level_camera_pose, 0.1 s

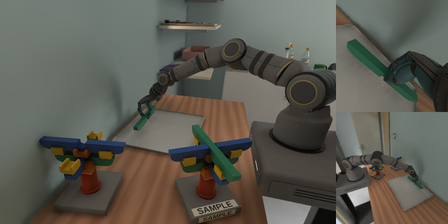R -106 427 883, 0 100 0, -95 0 30, 15, tips 12 24 105, 17 50 106, 3 51 105. Base. Camera 492, 1 42 91, 100 -2 0
R473607471500600500405500530015t500500500i500500500m500500500 B500500500

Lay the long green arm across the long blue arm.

R472594463500600500403500526000t502518493i500486495m500495498
